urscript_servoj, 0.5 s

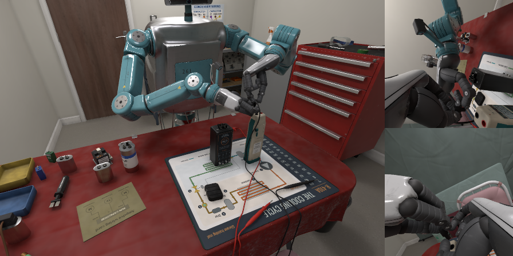R joints 53 26 -54 112 9 -50 119, 587 17 223, 32 88 -34, 94 -34 0, 10, tips 18 30 107, 18 66 108, 6 44 73. L joints 78 23 -49 91 81 -70 -56, 582 13 253, 47 -20 -86, 22 97 -10, 0, tips 15 -37 124, 16 -57 125, 6 -44 63. Torso joints 236. Base. Camera 1031 -409 494, -79 35 -51, 42 91 -3
servoj([0.9295, 0.4535, -0.9362, 1.9569, 0.1579, -0.8781, 2.0805]) # right
rq_move(228) # right
set_thumb([0.018, 0.030, 0.107]) # right
set_index([0.018, 0.066, 0.108]) # right
set_middle([0.006, 0.044, 0.073]) # right
servoj([1.3624, 0.3934, -0.8576, 1.5854, 1.4093, -1.2253, -0.9838]) # left
rq_move(255) # left
set_thumb([0.015, -0.037, 0.124]) # left
set_index([0.016, -0.057, 0.125]) # left
set_middle([0.006, -0.044, 0.063]) # left
set_torso([0.236])
set_base([0.000, 0.000, 0.0000])

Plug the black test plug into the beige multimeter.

servoj([0.8910, 0.5366, -0.9076, 2.0295, 0.1864, -0.8645, 2.0771]) # right
set_thumb([0.018, 0.029, 0.107]) # right
set_index([0.017, 0.065, 0.108]) # right
set_middle([0.006, 0.044, 0.074]) # right
set_thumb([0.017, -0.050, 0.120]) # left
set_index([0.018, -0.045, 0.121]) # left
set_middle([0.006, -0.045, 0.063]) # left
